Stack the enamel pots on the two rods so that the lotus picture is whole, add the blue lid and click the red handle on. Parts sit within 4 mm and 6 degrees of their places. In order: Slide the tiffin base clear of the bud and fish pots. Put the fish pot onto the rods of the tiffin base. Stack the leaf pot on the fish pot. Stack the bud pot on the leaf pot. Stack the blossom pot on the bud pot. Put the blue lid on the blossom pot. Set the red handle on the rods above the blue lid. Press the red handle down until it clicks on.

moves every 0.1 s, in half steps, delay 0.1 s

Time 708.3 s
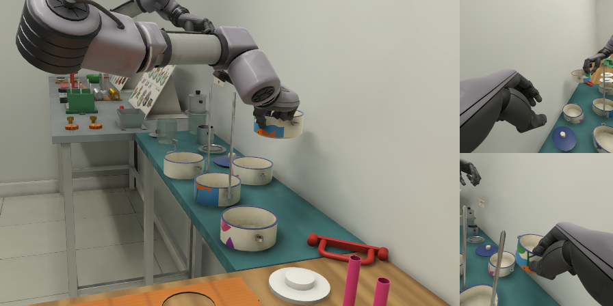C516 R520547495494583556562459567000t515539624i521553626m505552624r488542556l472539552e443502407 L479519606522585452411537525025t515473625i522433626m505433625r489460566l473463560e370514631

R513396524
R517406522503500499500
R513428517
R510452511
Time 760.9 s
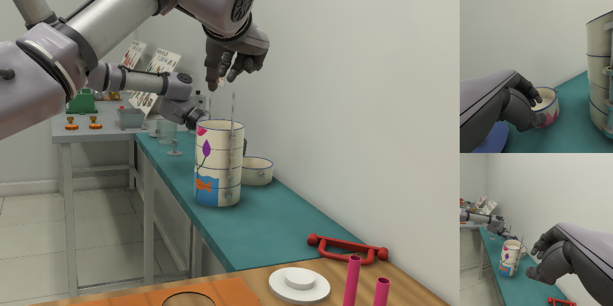C516 R496520436483585550548462579025t515527625i522566626m505567626r489540566l473538559e435522348 L505589545537583459408537492017t515469624i522438626m505437625r489460566l473463559e404524524

L502526501t500496500i499506500m500505500
L500512500i499506499m500505500
L498506499t500496500i499507499m500505500
Lt500496500m500505500
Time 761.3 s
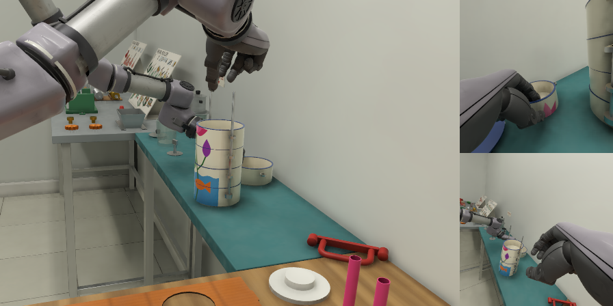C516 R496520436483585550548462579025t515527625i522566626m505567626r489540566l473538559e435522348 L505592545537583460408537492008t515466624i521444625m505442625r489460566l473463559e406523525

Lt500496500i500501500m500505500
Lt500498500i500498500m500505500
Lt500496499i500503499m500501499
Lt501490496i499506498m500503497r500500498l500499498
Lt501484494i499509497m500506496r500500497l500500497
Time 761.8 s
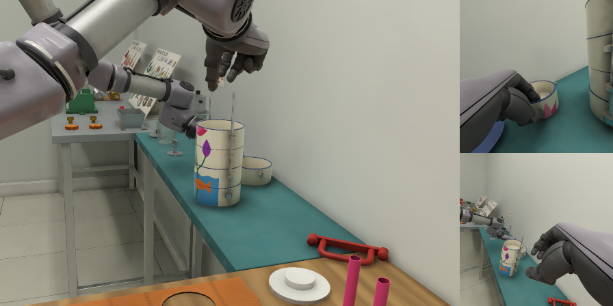C516 R496520436483585550548462579025t515527625i522566626m505567626r489540566l473538559e435522348 L505592545537584460408537492002t515463625i521446625m505447626r489460566l473463559e406523525

L500498500i499509497m500507496
L498484499r500500497l500500498
L497466498t502486495r500500497l500500498
L491438495i499509496m500506497l500500498
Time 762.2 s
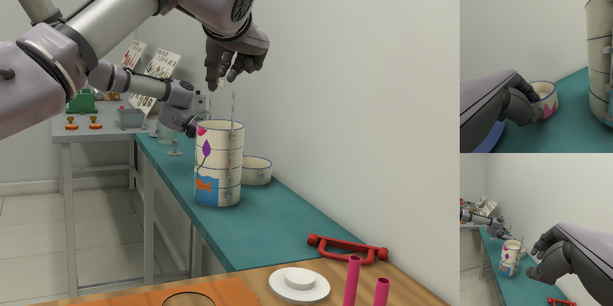C516 R496520436483585550548462579025t515527625i522566626m505567626r489540566l473538559e435522348 L505591545537583459408537492000t515461624i521447625m505448624r489460563l473463556e405523525

L490412489499502497500i499510496r500500497l500500498
L491396480
L494390475499502497500t502485494r500499497l500499498
L499388471500502496500
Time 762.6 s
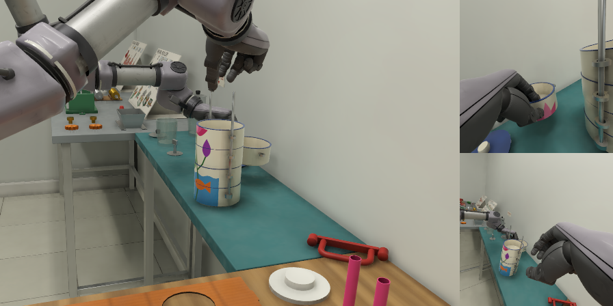C516 R496520436483585550548462579025t515527625i522566626m505567626r489540566l473538559e435522348 L503574543537583459408538492000t515461624i521447625m505448624r489460559l473462554e395528522

L501386468500504496500
L501388463m500505498r500499499l500499498
L502392462499502497500
L501396456500502496500
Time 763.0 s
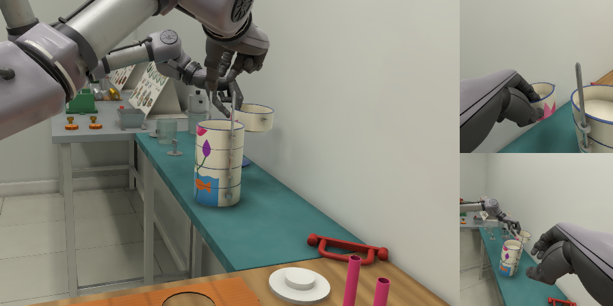C516 R496520436483585550548462579025t515527625i522566626m505567626r489540566l473538559e435522348 L502550536538583459408539494000t515461623i521447625m505448624r488459557l473461552e390530519

L497398454500504496500r500499499l500499499
L490400447
L479408441499504497500
L465430437
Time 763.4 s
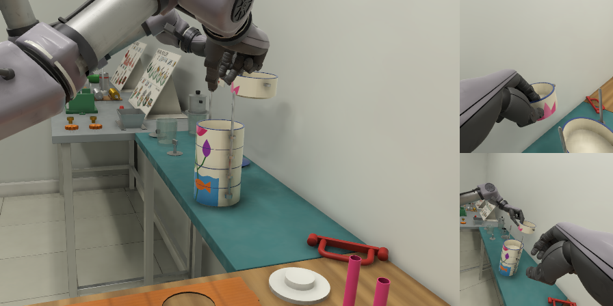C516 R496520436483585550548462579025t515527625i522566626m505567626r489540566l473538559e435522348 L501526525539582459409541496000t515461623i521447625m505448625r488457556l472460551e394531511

L451454438499502497500
L439484442499502497500
L431504447
L442514461
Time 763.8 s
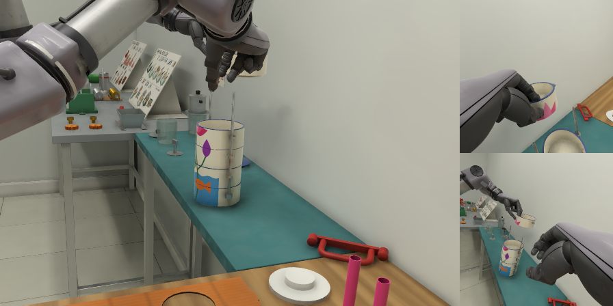C516 R496520436483585550548462580025t515527625i522566626m505567626r489540566l473538559e435522348 L492518513540582459410543497000t515461623i521447625m505448625r488457556l472460550e390533501

L462514477498502499500
L483508490
hold
L500500500
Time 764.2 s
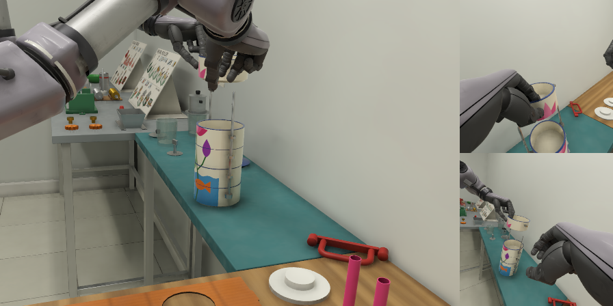C516 R496520436483585550548462579025t515527625i522566626m505567626r489540566l473538559e435522348 L483521507540581458410543497000t515461623i521447625m505448625r488457556l472460550e381535494

hold
Lt501486495i499511496m500504498
hold
L500502500
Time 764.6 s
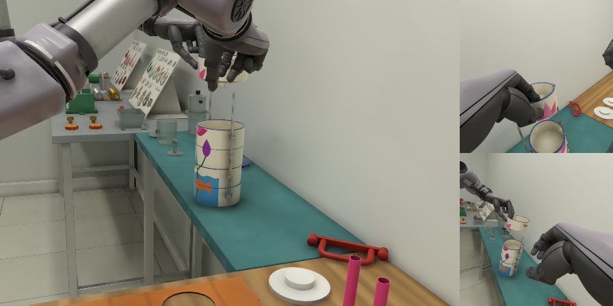C516 R496520436483585550548462579025t515527625i522566626m505567626r489540566l473538559e435522348 L483521507540581458410543497000t515461624i521447625m505448625r488457556l472460550e381535494

L500508500498498499500
L498522499496498500500
L499536497496498500500
L500544500497498501500
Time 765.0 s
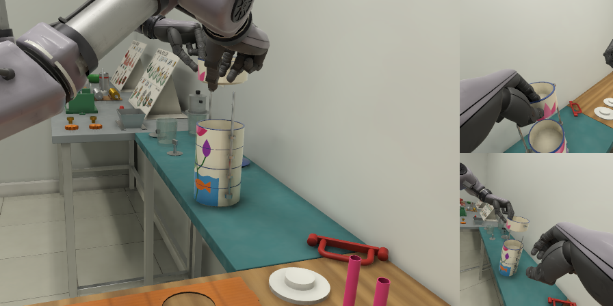C516 R496520436483585550548462579025t515527625i522566626m505567626r489540566l473538559e435522348 L483523507541581457410543496000t515461624i521447626m505448625r488457556l472460550e379535494

L500542500
L500536500
L500528500
L500524500
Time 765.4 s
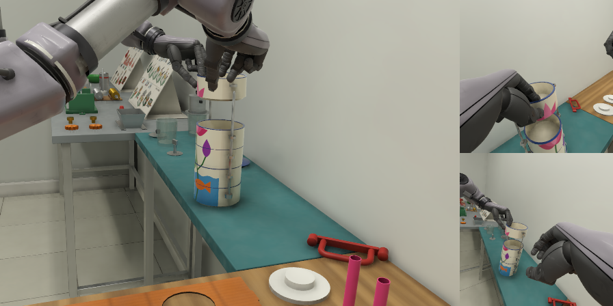C516 R496520436483585550548462579025t515527625i522566626m505567626r489540566l473538559e435522348 L483533507541580456410543495000t515461624i521447626m505448625r488457556l472460550e375535492

L500524500
L500522500
L500518500
L500510500
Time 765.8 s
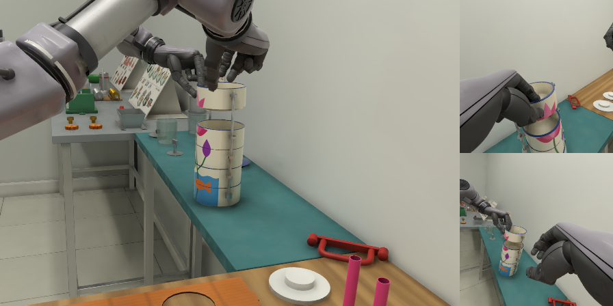C516 R496520436483585550548462579025t515527625i522566626m505567626r489540566l473538559e435522348 L483537507541580456410543494000t515461624i521447626m505448625r488457556l472460550e374535492

L500504500
hold
hold
L500512500499500502500
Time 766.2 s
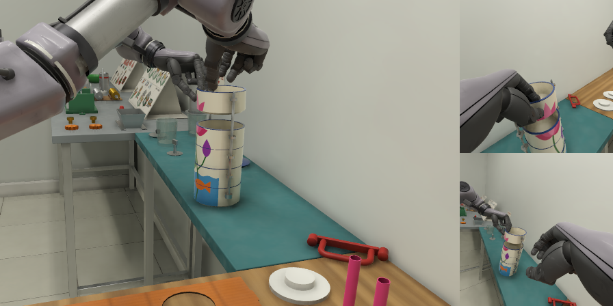C516 R496520436483585550548462579025t515527625i522566626m505567626r489540566l473538559e435522348 L483539507541580456410543494000t515461624i521447626m505448625r488457556l472460550e373535492

L502526501498500503500
L502534501500500504500
L501536503500502504500
L500528500
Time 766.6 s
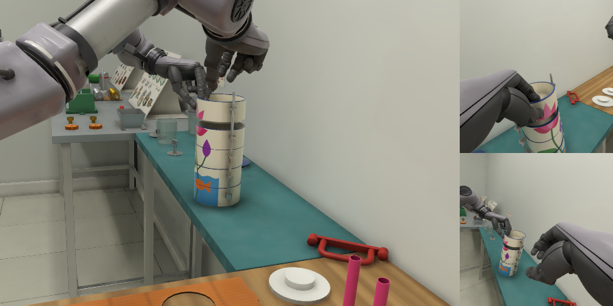C516 R496520436483585550548462579025t515527625i522566626m505567626r489540566l473538559e435522348 L483544507538581456409540494000t515461624i521447626m505448625r488457556l472460550e373535492

L500514500500500500500t502485495i499511495m500503498
L500506500
hold
hold
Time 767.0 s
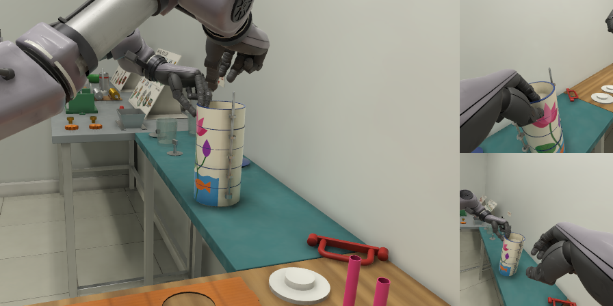C516 R496520436483585550548462579025t515527625i522566626m505567626r489540566l473538559e435522348 L483548507538581455408540495000t515461624i521447625m505448624r488457556l472460550e372535492

hold
Lt502489496i499509496m500503499
Lt501496499i500503499m500501500
Lt500501500i500499500m500499500
hold
Lt500501500
Lt500501500i500499500m500499500
Lt500503500i500497500m500497500
Lt500506500i501492500m500493500r500501503l500501503
Li501494500r500502506l500501504
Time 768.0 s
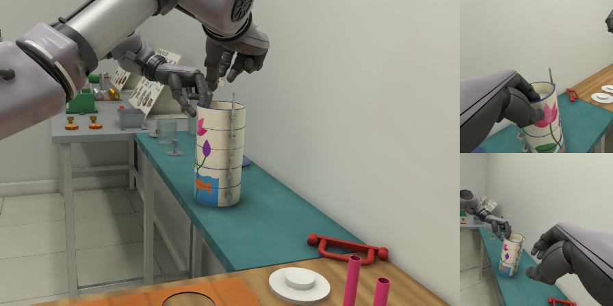C516 R496520436483585550548462579025t515527625i522566626m505567626r489540566l473538559e435522348 L483547507538581455408540495008t515466624i521442626m505443625r488458556l472460551e372535492

Lt500502500r500503507l500501504
L500498500r500501506l500501505
L500490500t500503500i500496499m500495500r500500504l500501504
L500478500t500507500i501493499m500492500r500500503l500501504
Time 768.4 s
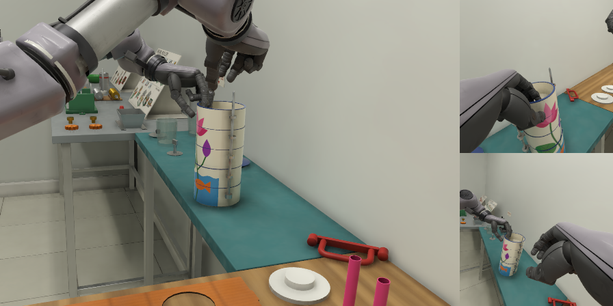C516 R496520436483585550548462579025t515527625i522566626m505567626r489540566l473538559e435522348 L483547507538581455408540495015t515468624i522438625m505438625r489460564l473462557e372535492

L502458501t500510500i501490500m500489500
L501440505499498502500t500508500
L502430515499494502500
L505428531498490503500
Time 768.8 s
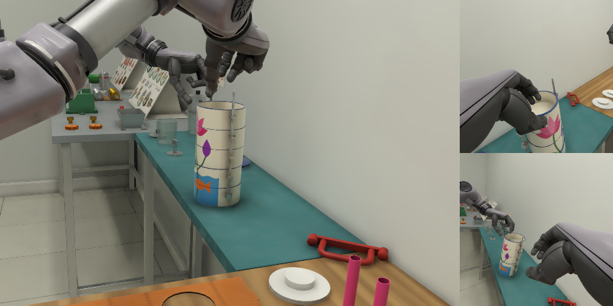C516 R496520436483585550548462579025t515527625i522566626m505567626r489540566l473538559e435522348 L483535509538581456408539492035t515478624i523428625m505428625r489460566l473462559e376535494

L510442553497484505500
L515462572497478505500
L520490587496474507500
L524514596496470507500
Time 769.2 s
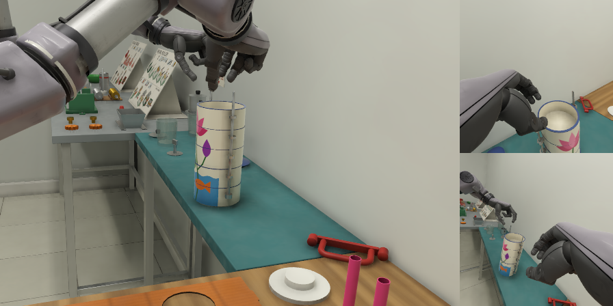C516 R496520436483585550548462579025t515527625i522566626m505567626r489540566l473538559e435522347 L486527523541582460409535478036t515479624i523428625m505428625r489460566l473462559e378533508

L527542595496470507500
L529562587496470507500
L530576579495470509500
L531584570496470507500
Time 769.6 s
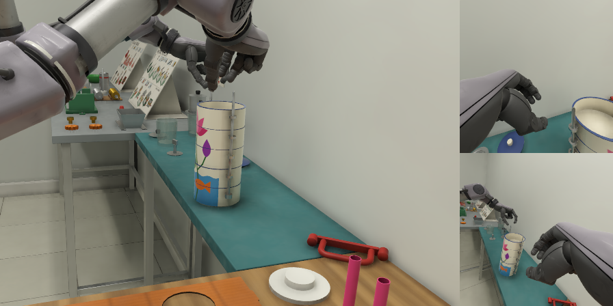C516 R496520436483585550548462579025t515527625i522566626m505567626r489540566l473538559e434522348 L492538543544583465414528457036t515479624i523428625m505427625r489460566l473462559e380532516

L528592563498468508500
L527598560498468508500
L526596558498470508500
L527598560497468510500
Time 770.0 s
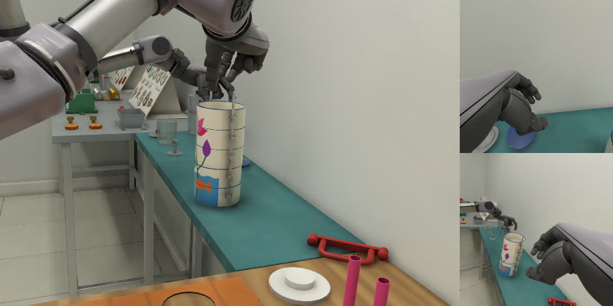C516 R496520436483585550548462579025t515527625i522566626m505567626r489540566l473538559e434522348 L497555555546584472423523440036t515479624i523428625m505427625r489460566l473462559e385532514

L523594563495468509500
L523594567495468509500
L520586568498470508500
L519580562498472508500
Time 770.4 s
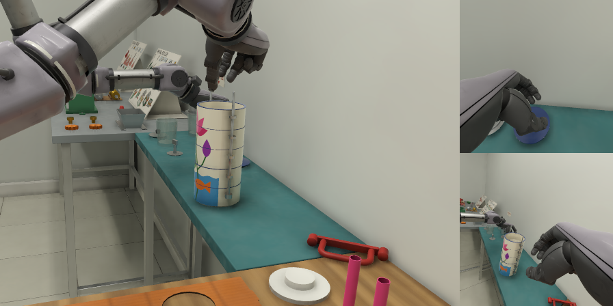C516 R496520436483585550548462579025t515527625i522566626m505567626r489540566l473538559e434522348 L502574570547586479437515424036t515479624i523428625m505427625r489460566l473462559e395530515

L513562548499478506500
L509542531500486504500
L504522512
hold
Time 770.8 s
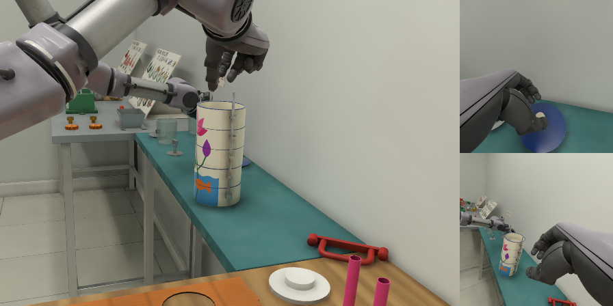C516 R496520436483585550548462579025t515527625i522566626m505567626r489540566l473538559e434522348 L505586580546587484448512416036t515479624i523428625m505427625r489460566l473462559e408525519

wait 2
L500500500
hold
L499500502500498500500
L499502502
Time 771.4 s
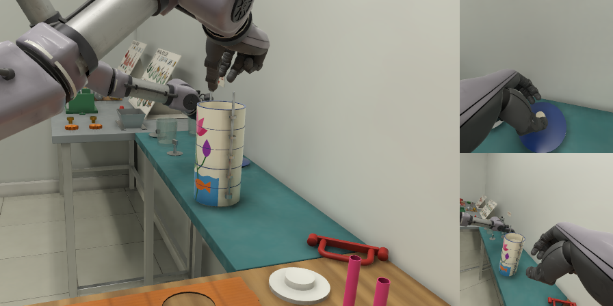C516 R496520436483585550548462579025t515527625i522566626m505567626r489540566l473538559e435522348 L505586579546587484448512416036t515479624i523428625m505427625r489460566l473462559e408525519

hold
hold
hold
L500506500
L500514500t500498500i500502500m500501500
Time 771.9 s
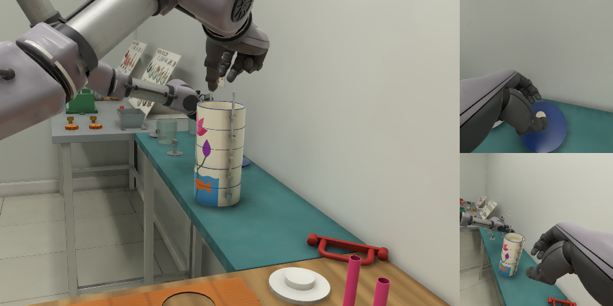C516 R496520436483585550548462579025t515527625i522566626m505567626r489540566l473538559e435522348 L505586580546587484448512415036t515479624i523428625m505427625r489460566l473462559e408525519

L501524498t500495500i500505500m500504500
L501530498
L501528498501500503500t500496500i500505500m500504500
L502520501t500496500i500505500m500504500
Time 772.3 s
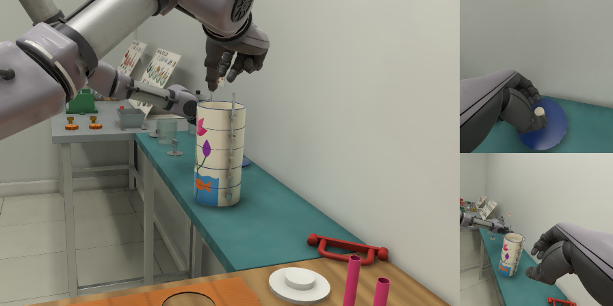C516 R496520436483585550548462579025t515527625i522566626m505567626r489540566l473538559e435522348 L505591579546587484448512415029t515475624i522432625m505431625r489460566l473462559e410524519

L500510500i500505500m500504500
Lt500496500i500505500m500504500
Lt499496500i500505500m500504500
Li500501500m500504500
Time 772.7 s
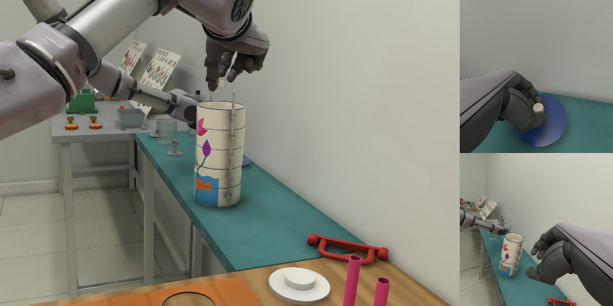C516 R496520436483585550548462579025t515527625i522566626m505567626r489540566l473538559e435522348 L505593579545588485448512415020t516471624i522437626m505435625r489460566l473462559e412523519

Lt500501500m500504500
Lt500496499i500504499m500501500
Lt501490497i499508498m500503498r500500498l500500498
Lt501483495i499509497m500505497r500500497
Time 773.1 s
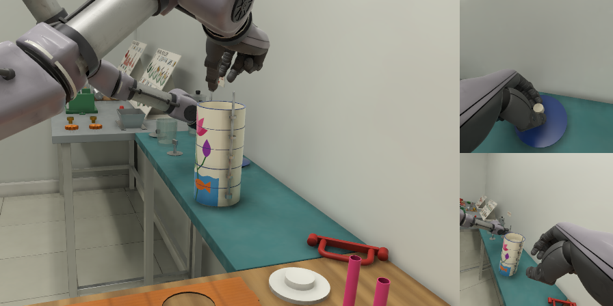C516 R496520436483585550548462579025t515527625i522566626m505567626r489540566l473538559e435522348 L505593579545588485448512415019t515472625i522438626m505438625r489460566l473462559e412523519

L500500500t501483495l500500497
L499486497i499509497m500506498r500500497
L497466493t502487497i499508498m500505499r500500497l500500498
L490436485t502489497i499507498m500504499l500500498
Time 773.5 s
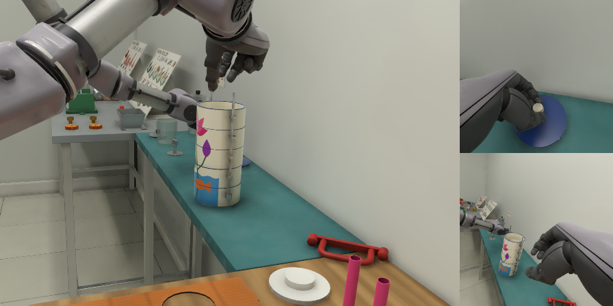C516 R496520436483585550548462579025t515527625i522566626m505567626r489540566l473538559e435522348 L505591579545588485448512415016t514469624i522439625m505438625r489460562l473462556e409524518

L486414477r500500497l500500498
L481398470t502487496i499508497m500505497l500499498
L479392464t502485495i499509497m500506497r500499497l500499498
L477392461498498499500t502484495l500499498
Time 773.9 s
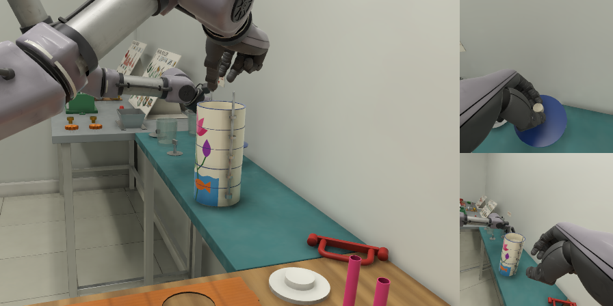C516 R496520436483585550548462579025t515527625i522566626m505567626r489540566l473538559e435522348 L502576575545588485448512415016t515470624i522439626m505438625r489460559l473462554e400528515

L476394458l500499498
L476398458r500499499
L476392455500500500500
L476396458
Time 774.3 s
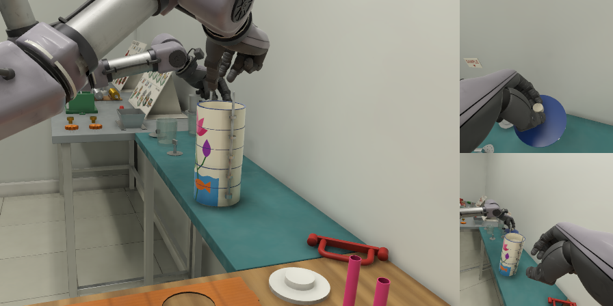C516 R496520436483585550548462580025t515527625i522566626m505567626r489540566l473538559e435522348 L496550565546588485450512414016t515469624i522439625m505438624r488459557l472461551e393532509

L475394457r500499499l500499499
L475400460498500499500
L478406463
L484430472499500502500
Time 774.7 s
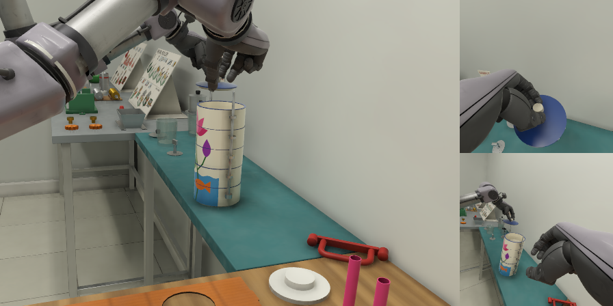C516 R496520436483585550548462579025t515527625i522566626m505567626r489540566l473538559e435522348 L490528556547587486451513414016t515469624i522439625m505438624r488458556l472460551e396532504

L491452483
L498476492
L499492497
hold
